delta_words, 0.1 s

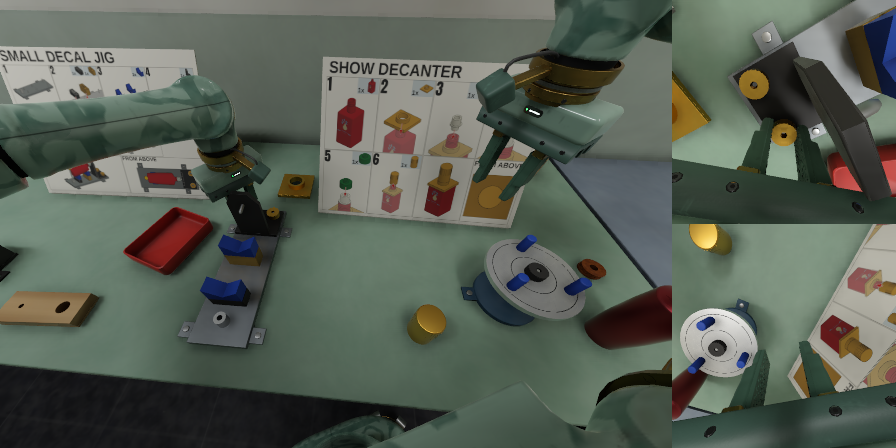R 228 224 262, 0 100 0, -52 0 86, 34. L -189 368 345, 0 100 0, -72 0 -69, 25. Base. Camera 1207, 0 77 64, 100 0 0

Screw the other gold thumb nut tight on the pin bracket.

R right 0 L near 1 cw 23 close 8 B500500500
